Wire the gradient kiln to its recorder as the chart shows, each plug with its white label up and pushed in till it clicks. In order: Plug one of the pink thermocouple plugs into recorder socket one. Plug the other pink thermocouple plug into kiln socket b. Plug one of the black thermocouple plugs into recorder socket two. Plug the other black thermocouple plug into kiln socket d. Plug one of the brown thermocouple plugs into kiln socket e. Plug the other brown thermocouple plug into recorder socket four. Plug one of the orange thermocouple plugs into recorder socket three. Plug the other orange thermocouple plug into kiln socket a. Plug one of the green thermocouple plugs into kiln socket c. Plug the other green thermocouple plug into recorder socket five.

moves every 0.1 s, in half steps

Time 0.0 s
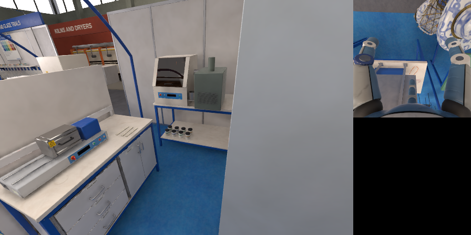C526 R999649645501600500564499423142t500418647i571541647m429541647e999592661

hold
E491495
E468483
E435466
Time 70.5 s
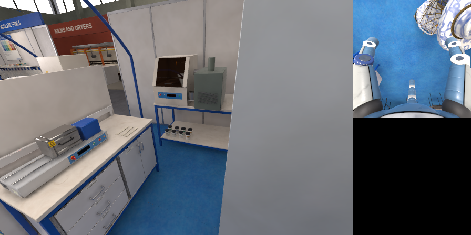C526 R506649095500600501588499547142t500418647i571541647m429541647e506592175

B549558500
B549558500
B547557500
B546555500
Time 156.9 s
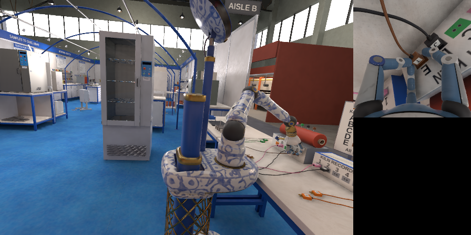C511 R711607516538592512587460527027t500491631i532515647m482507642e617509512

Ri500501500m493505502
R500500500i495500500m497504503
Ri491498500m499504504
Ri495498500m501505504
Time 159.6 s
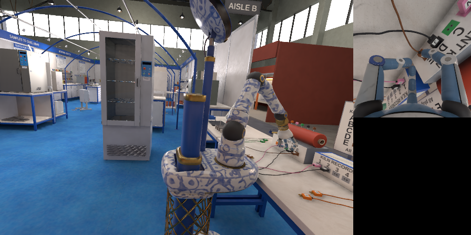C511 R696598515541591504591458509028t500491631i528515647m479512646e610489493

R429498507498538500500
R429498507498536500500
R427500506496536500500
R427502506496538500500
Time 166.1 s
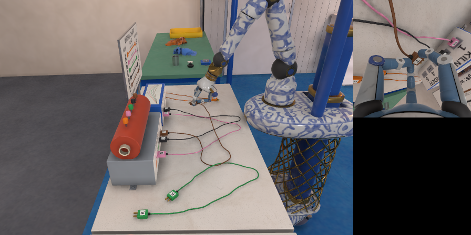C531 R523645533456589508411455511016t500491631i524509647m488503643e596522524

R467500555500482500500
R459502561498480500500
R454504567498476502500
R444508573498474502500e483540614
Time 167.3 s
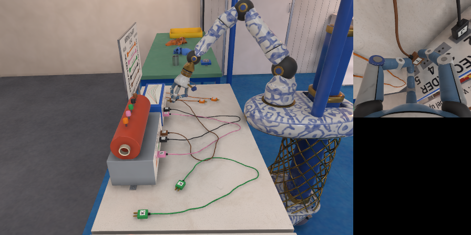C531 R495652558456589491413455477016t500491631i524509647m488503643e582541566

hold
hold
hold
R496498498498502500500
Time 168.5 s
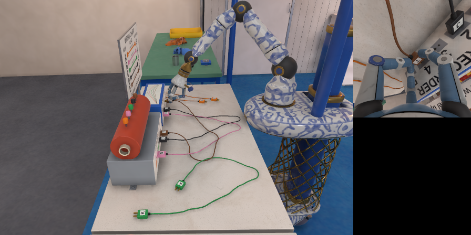C531 R490652557456589490412455484016t500491631i524508647m488503643e579542566

R488500498500504498500
R486500500500506500500
R484500498500506500500
R484498498500506498500i482497494
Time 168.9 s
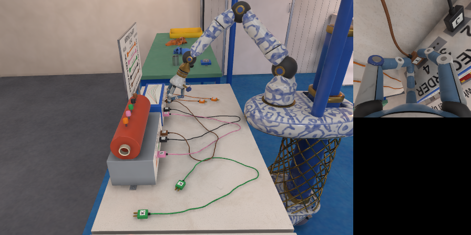C531 R489652557457590491411456487016t500489631i524507646m488502643e577543564

R482498498500506498500i482498494
R480500498m517500491
R478500499500504500500t500504498i482500494
hold
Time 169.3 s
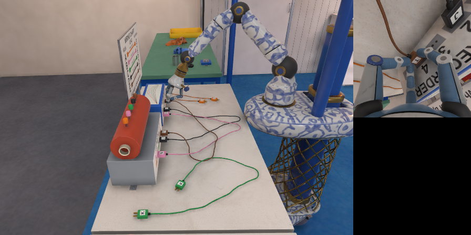C531 R487652557458590492410457490017t500488632i525505646m488501643e575543562

R490500498502500502500
R496500498502496504500
R500500498500496504500
R504500500500496502500
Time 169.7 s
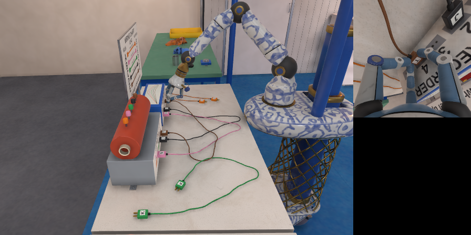C531 R487652557457590492411456488016t500489631i524506646m488502643e576543563

R506500500500496502500
R506500500t500502499i483498494
R504500500500498500500m518498490
Ri483496494
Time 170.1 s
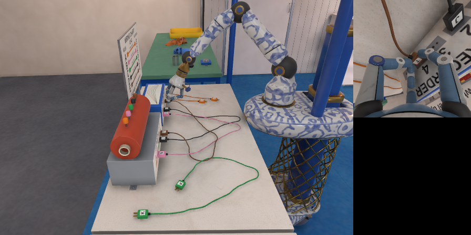C531 R488652557456590491411456487015t500491630i524508647m487503643e577543563

hold
Ri496501498m505501497
Ri510506500m492504499
Ri509505499
Ri510504498m492504498
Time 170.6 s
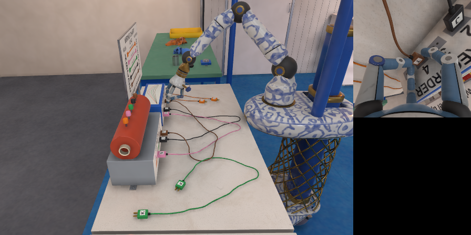C531 R488652557457590491411456486025t500492630i531513646m481507642e577543564

Ri502503500m493505501
Ri497502501m498504503
Rm502502503
Ri496501501m503501503
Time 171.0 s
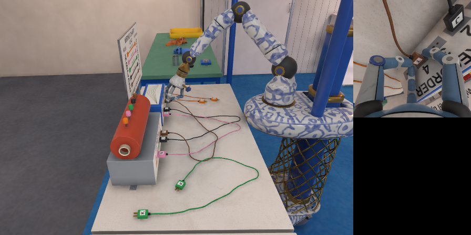C531 R488652557457590491411456487028t500492630i530515646m479511645e577543564

Rm503501503
Rm501500502
hold
hold
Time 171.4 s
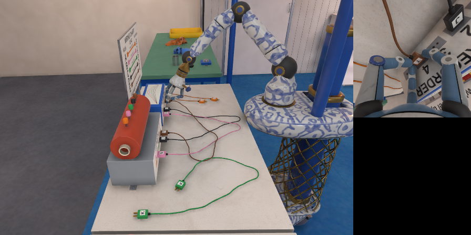C531 R488652557457590491411456486026t500492630i528516647m480511647e577543564

R506490500t500484505i506504494m486509494
R512480500t500475504m486508494
R522472499500496500500t500478503i505503495
R528470499500488500500t500488501i500500494m497502495
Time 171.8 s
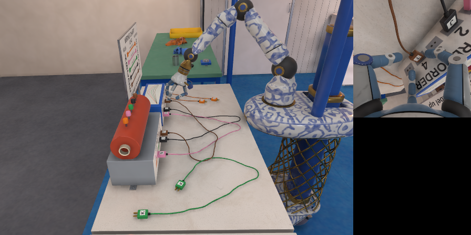C531 R492648557457590490412456485056t500468635i533519641m468518641e580540564

R524474501500478500500i497498494m502499494
R518484502500470500500i496498494m503499494
R514490504500464500500t500501499i496497496m503498495
R514492504500462500500t500502498i496497497m504498497
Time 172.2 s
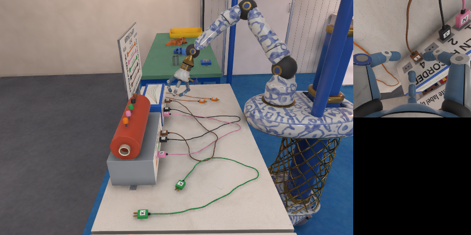C531 R496644557460590481418456465050t500466635i528516634m472516634e587541571

R514490504500462500500t500503497i496498498m504498498
R514492504500464500500t500503498i497498499m504498499
R516494506500464500500t500503500i495498500m505497500
R516494508500462500500t500503500i496498500
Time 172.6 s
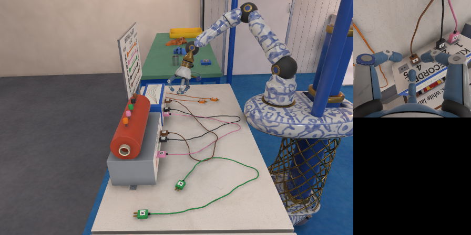C531 R499643557466590471430456444040t500470633i523514633m477514633e591546580

R514496508500462500500i496498500m504497500e513536542
R514498508500464500500t500502500i496497500m505497500e509536538
R514498508498464500500t500506500i496497500m505497500e507532530
R514498508500464500500t500505500i496497500m505497500e503530524
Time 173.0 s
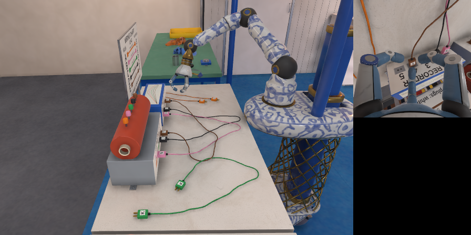C531 R502642559475589463448455427029t500475633i519510633m482510633e592553587

R514498508500462500500t500505500i496498500m505497500e498530520
R514498508500462500500t500504500i495498500m505497500
R514500508500464500500t500504500i495498500m505497500
R514500508500464500500t500504500i496497500m505497500
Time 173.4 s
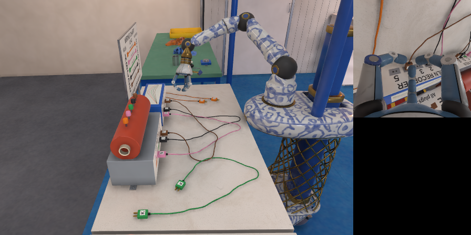C531 R505642560484589458468455417018t500479633i514508633m487507633e592558591

R514500508500464500500t500505500i496497500
R514500508500462500500t500505500i496497500
R514502508500462500500t500505500
R514502508500464500500t500505500i498499500
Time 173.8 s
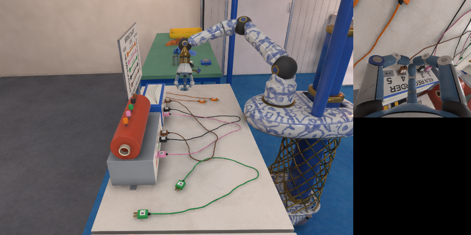C531 R509642562497589455495455411007t500486633i509505633m491505633e589563593

R514502508500464500500t500500499i499500499m501499499
R514500506500464500500t500503497i495497496m505497496
R514502506500462500500t500502500i499500500m501500500
R514502508500462500500t500503499i497498498m504498498
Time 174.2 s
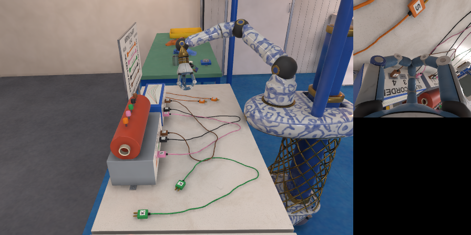C531 R513642564509589455520455413002t500489632i507504632m493504632e586567593

R514502508500464500500t500506497i492496494m508496494
R514502506500464500500t500500501i501501501m499501501
R514504506500462500500i502502502e484518498
R514504504500462500500e484518498
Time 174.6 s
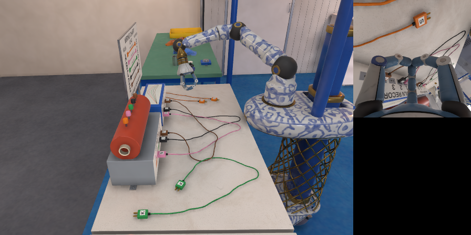C531 R516643565521589459542454422003t500490632i508504632m492504632e583570592

R514504506500464500500
R514504506502464500500
R514506504500462500500
R514506504500462500500
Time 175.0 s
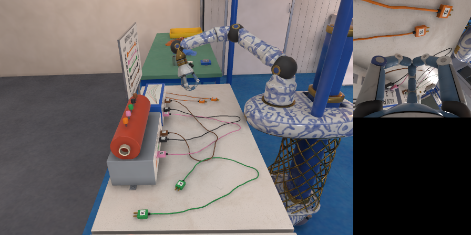C531 R519643566529589465560454434003t500490632i508505633m492505633e580572591

R514504504500464500500
R514504506500464500500
R514506504500462500500
R514506504500462500500
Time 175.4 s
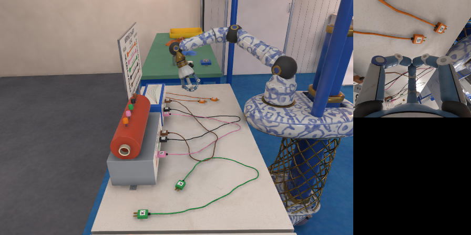C531 R522645568538589475577454456003t500490632i508505633m492505633e578573590

R516506504500462500500
R516506502500464500500e496502498
R514506502502464500500e494504498
R514506504502464500500
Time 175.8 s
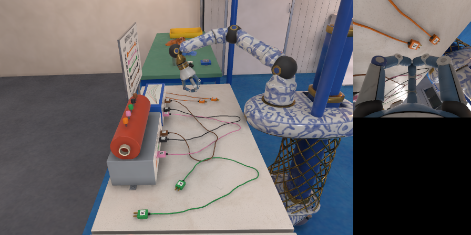C531 R526646569544589486586454478003t500490632i508505633m492505633e577573590

R512506504500468500500
R510504502500474500500
R508502500500482500500
R506502500500488500500
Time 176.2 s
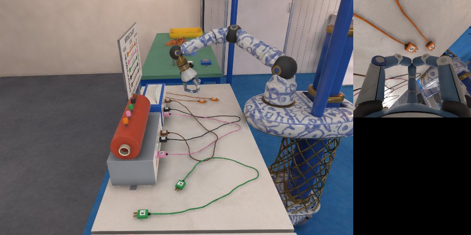C531 R528647569545589494589454493003t500490632i508505633m492505633e577573589

hold
hold
hold
Ri505503506m496502505
Ri512507507
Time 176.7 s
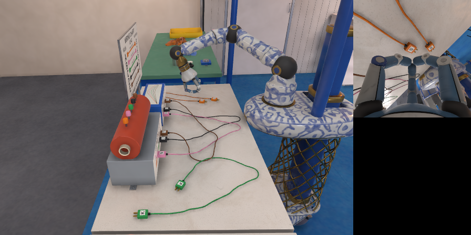C531 R528647570546589494589454495007t500490632i511506636m490506635e577573589

Ri512507507m496502505
Ri510506506m496502505
Ri507504505m497502505
Ri506503504m496502504
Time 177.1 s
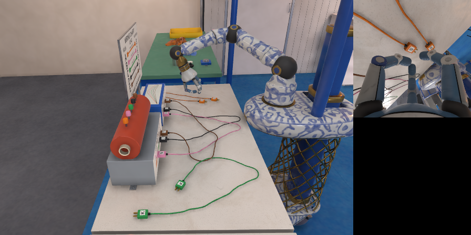C531 R528647570546589494589454495020t500489633i523514643m485508642e577573589

Ri505503504m496503504
Rm496503504
Rm497502503
Rm498501502
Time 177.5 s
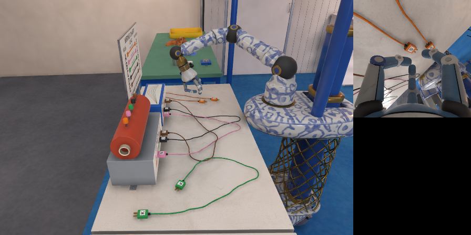C531 R528647570546589494589454495027t500490633i528516647m481511646e577573589

hold
hold
R502504500
R502510498
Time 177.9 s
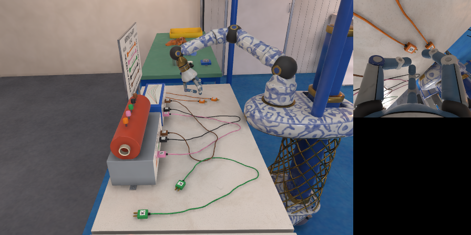C531 R528648569545589494589454495028t500490633i528516647m480512647e577573589

R506518496
R508526494500498500500
R508536494
R506542494
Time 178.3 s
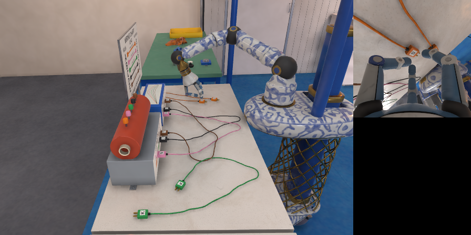C531 R530654568546589495589454496028t500490633i528516647m480512647e577575590

R502540496e494526506
R502534498
R502524500
R500514500
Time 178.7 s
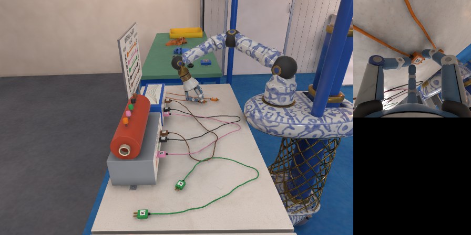C531 R530661568546589495589454496028t500490633i528516647m480512647e576579591

hold
R500502500
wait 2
Ri492495500m508495500
Ri490494500m516491492
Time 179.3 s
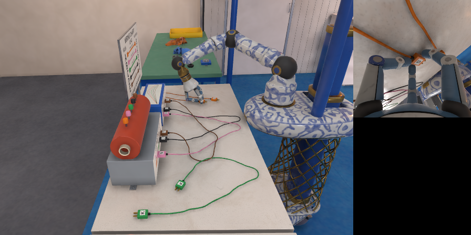C531 R530661568546589495589454496025t500490633i526515647m482511647e576580591

Ri483490493m516491491
Ri483491492m516492490
Ri483492493m517495490
Rt500501500i484495495m519497490
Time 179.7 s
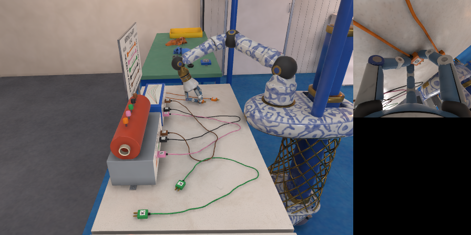C531 R530661568546589495589454496017t500489633i523510646m487503644e576580591

hold
Ri484495494
hold
hold
R500490498
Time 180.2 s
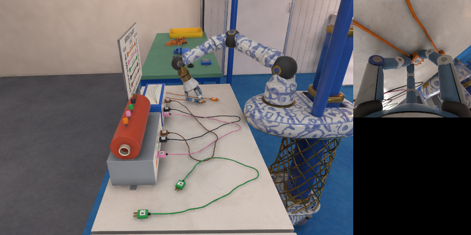C531 R530661568546589495589454496017t500489633i523510647m487503644e576580591

R498478496
R496468496500508500500
R496466498500518500500
R498470498500528498500
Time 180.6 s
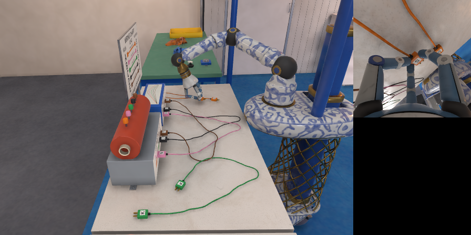C531 R529656567545589492588454490017t500489633i523510647m487503643e577576591

R498476498500534498500
R496480498500536500500
R494482496500538500500
R494482494500538500500e516496510
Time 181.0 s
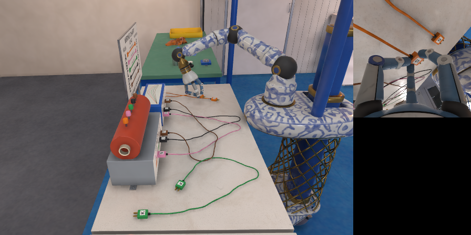C531 R528651566542589481583454467017t500489633i523510647m487503643e579574592

R494484492498538500500
R492486492498538500500
R490486490500538500500
R490488488500538500500
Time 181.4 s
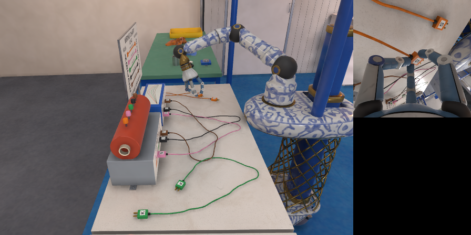C531 R526648564535589470570454446017t500489633i524510647m487503643e583572593

R490490488500538500500
R490492488500538500500
R488492488500538500500
R488492486498538502500
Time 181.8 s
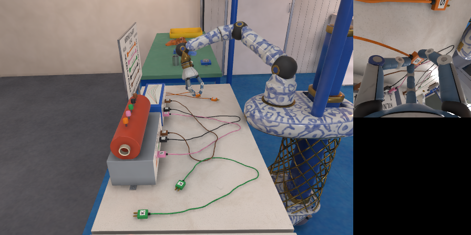C531 R524646561525589462552454428017t500489633i524509647m487503643e586570594

R488494486498538502500
R488496486500538500500e522494507
R488496486500538500500e520492506
R488498486498538500500e520484502
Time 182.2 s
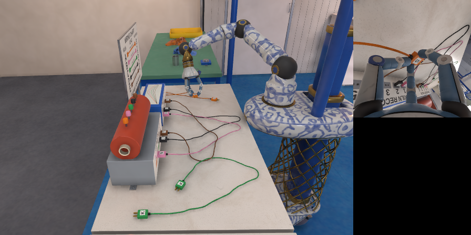C531 R521645558513589457531455416017t500489633i524509647m487503643e590567595

R490498486498538500500e518480500
R488500484500538500500e518482500
R488498486500538500500
R488498486500538500500
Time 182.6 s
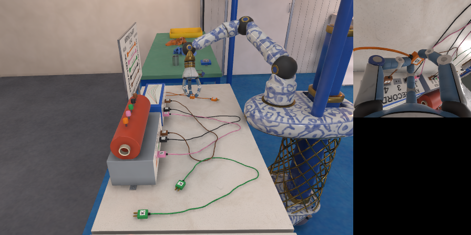C531 R518645554501589454506454411017t500489633i524509647m487503643e593563595

R488498486500538502500
R488500486500538502500
R488500486500538500500
R486502486498538500500
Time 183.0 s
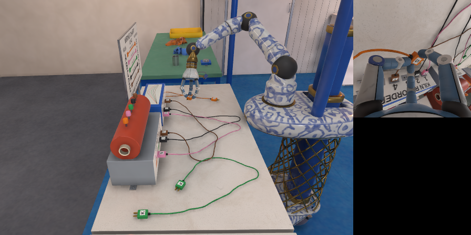C531 R515646552488589456481455413017t500489633i524509647m487503643e596558592

R486502486498538500500
R486500486500538500500
R486500486500538500500
R486502486500538502500
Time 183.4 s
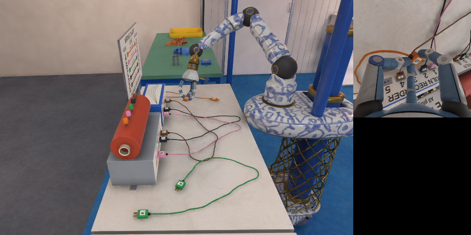C531 R511646549477589461457455422017t500489633i524509647m487503643e596551588

R486504488500538502500
R484504488500536500500
R484504488500536500500
R484504490500538500500
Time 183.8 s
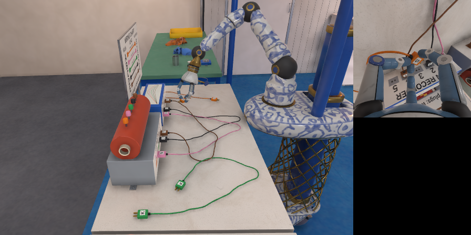C531 R508647547467589469438454436017t500489633i524509647m487503643e593544580

R484502490500538500500
R482504490500538500500
R482506490500538500500
R484506492500538500500
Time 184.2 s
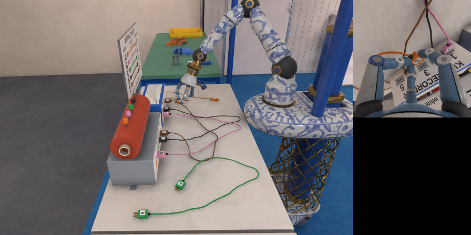C531 R504649545460589479422454457017t500489633i524509647m487503643e588538569

R482506494502536500500
R474510495502528500500
R468514497500520500500
R470514501500512500500
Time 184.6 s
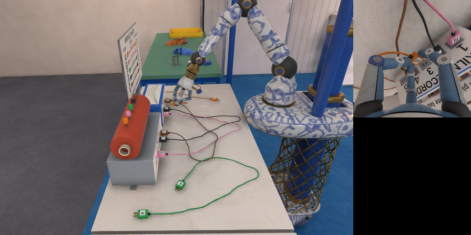C531 R498651544456589488415455474017t500489633i524509647m487503643e581536558

R476512501
R486508500
hold
R500498500
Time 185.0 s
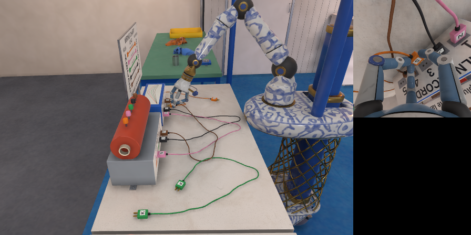C531 R495653545456589489414455476017t500489633i524509647m487503643e578538557

hold
hold
hold
R498500500500502500500
R494498500
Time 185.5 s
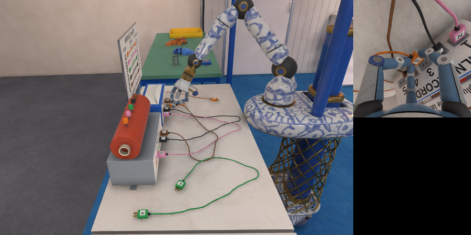C531 R495653545456589490414455476017t500489633i524509647m487503643e578538556

R490498500498504500500
R490498500498506500500
R490498500498506500500
R490498500498506500500
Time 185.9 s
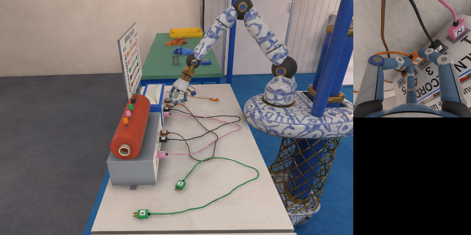C531 R493652544456589490413455480017t500489633i524509647m487503643e577538555

R490498502
R490498500
R492500500
R490500500500502498500
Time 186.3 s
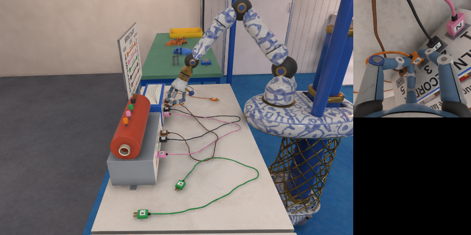C531 R491652545455589490413454482017t500489633i524509647m487503643e576539555

R488500500500504498500
R488498498500506498500
R486498498500506498500
R484500498500506500500
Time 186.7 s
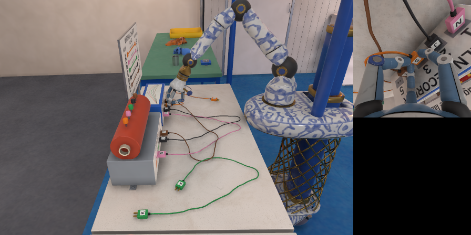C531 R489652545457590492411456485017t500488633i524508647m488503643e574539553

R486500500500506500500
R484498498500506500500i483498494
R480500498500504498500t500503499i483499495
R478500499500504500500i483500495
